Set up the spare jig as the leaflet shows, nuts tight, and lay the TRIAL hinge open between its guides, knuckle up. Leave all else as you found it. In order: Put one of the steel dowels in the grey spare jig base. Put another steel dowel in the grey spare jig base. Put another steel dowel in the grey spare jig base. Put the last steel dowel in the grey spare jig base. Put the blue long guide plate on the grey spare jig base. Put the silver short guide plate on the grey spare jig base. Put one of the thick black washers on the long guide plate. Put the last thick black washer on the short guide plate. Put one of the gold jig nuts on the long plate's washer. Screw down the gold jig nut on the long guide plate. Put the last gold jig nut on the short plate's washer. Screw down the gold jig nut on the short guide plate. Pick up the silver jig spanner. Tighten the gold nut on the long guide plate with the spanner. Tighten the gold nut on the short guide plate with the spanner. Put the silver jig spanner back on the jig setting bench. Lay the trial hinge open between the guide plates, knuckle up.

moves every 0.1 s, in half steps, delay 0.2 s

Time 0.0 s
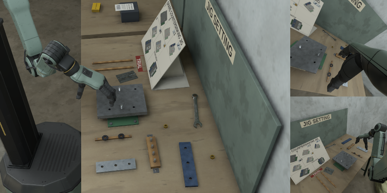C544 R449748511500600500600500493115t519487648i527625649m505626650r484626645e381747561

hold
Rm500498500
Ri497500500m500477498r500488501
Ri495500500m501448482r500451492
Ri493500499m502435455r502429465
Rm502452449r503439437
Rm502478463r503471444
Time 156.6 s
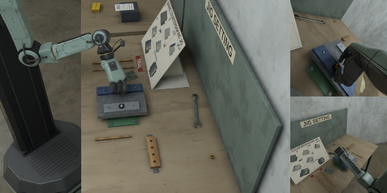C544 R468786561499600500546501411012t518533630i523577630m508552589r487548580e367748582

R486502520t502501499
R470500507t500499500
R465498493t499499500
R470500480
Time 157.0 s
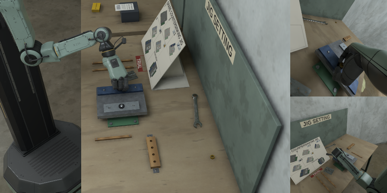C544 R468786566500600500546500411011t523536628i523580631m508552589r487548580e366749583

R482502476t499500500i500495499
R502500475i500497499
R519500479i500499500
R529500491
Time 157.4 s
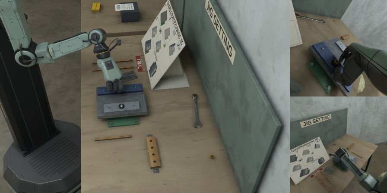C544 R464786561500600500546501411010t522535628i523577630m508552589r487548580e363749582

R532500507
R527500519
R520500527t505502499
R506500526t504503499
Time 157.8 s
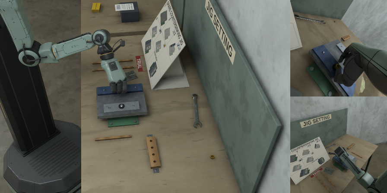C544 R468786561499600500546501411012t518533630i523577630m508552589r487548580e367748582

R486502520
R470500507t500501500
R464498494t499500500
R469500482
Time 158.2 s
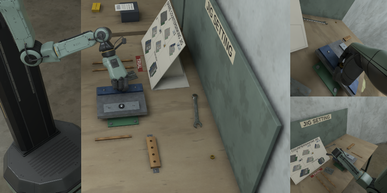C544 R468786566500600500546500411011t523536629i523580631m508552589r487548580e366749583

R484502475
R502500475i501497499
R519500479i500499500
R529500491
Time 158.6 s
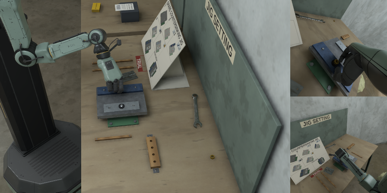C544 R464786561500600500546501411009t522536629i524577631m508552589r487548580e363749582

R532500507i500501500
R527500519
R522500526t505502499
R506500526
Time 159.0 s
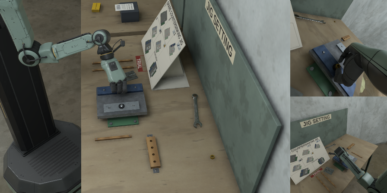C544 R469786562500600500547500411012t520534630i524577631m508552589r487548580e368748583

R484500521
R470500507
R465498493t499500500
R470502480
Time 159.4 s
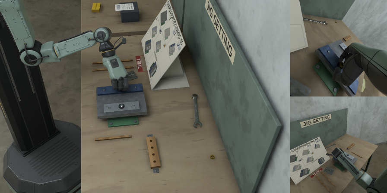C544 R467786566500600500546500411011t523536629i524580631m508552589r487548580e366749583

R484502475i500494498
R502500475
R519500479i500499500
R529500491
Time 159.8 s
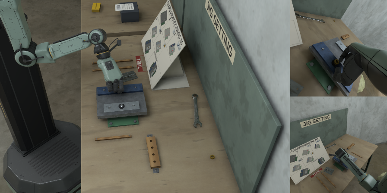C544 R464786562500600500546501411010t522536629i524577630m508552589r487548580e362749582

R532500507
R527500519
R520500527t506503499
R506500526t505503498
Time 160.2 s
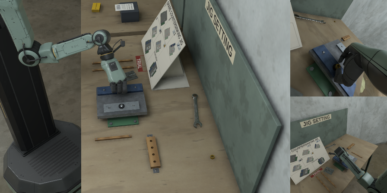C544 R469786562500600500547500411012t519533630i524577630m508552589r487548580e368748583

R484500521t502502499
R468500509t499500500
R465498493
R470502480
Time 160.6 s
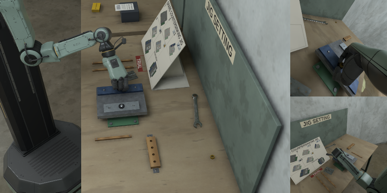C544 R468786566500600500546500411010t524536628i524578631m508552589r487548580e367748583

R482502476i500495498
R493502480i500497499
R499500490i500499500
hold
